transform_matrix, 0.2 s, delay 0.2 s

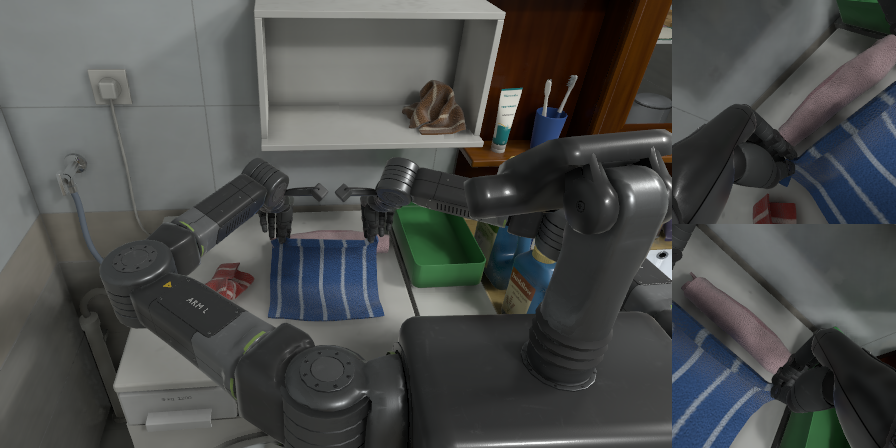R 601 100 118, 0 0 -100, 99 14 0, 0, tips 15 37 125, 20 51 126, 4 50 126, -12 47 122, -28 48 110. L 602 291 116, -1 0 -100, -99 13 1, 0, tips 12 -38 125, 22 -50 126, 3 -51 126, -13 -47 122, -28 -49 109. Base. Camera -301 249 786, 81 -7 -58, -6 -100 3
right matrix: -0.142 0.990 -0.002 0.601 0.990 0.142 -0.002 0.100 -0.002 -0.002 -1.000 0.118; gripper: 0.000; thumb: 0.015 0.037 0.125; index: 0.020 0.051 0.126; middle: 0.004 0.050 0.126; ring: -0.012 0.047 0.122; little: -0.028 0.048 0.110
left matrix: -0.127 -0.992 -0.010 0.602 -0.992 0.127 -0.002 0.291 0.003 0.009 -1.000 0.116; gripper: 0.000; thumb: 0.012 -0.038 0.125; index: 0.022 -0.050 0.126; middle: 0.003 -0.051 0.126; ring: -0.013 -0.047 0.122; little: -0.028 -0.049 0.109
base: 0.000 0.000 0.000

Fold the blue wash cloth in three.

right matrix: -0.143 0.989 0.034 0.632 0.990 0.143 -0.005 0.099 -0.010 0.033 -0.999 0.091; thumb: 0.017 0.063 0.115; index: 0.019 0.037 0.120; middle: 0.005 0.045 0.123; little: -0.028 0.049 0.109
left matrix: -0.128 -0.991 0.029 0.632 -0.992 0.128 -0.005 0.290 0.001 -0.030 -1.000 0.089; thumb: 0.017 -0.064 0.114; index: 0.020 -0.036 0.120; middle: 0.004 -0.043 0.122
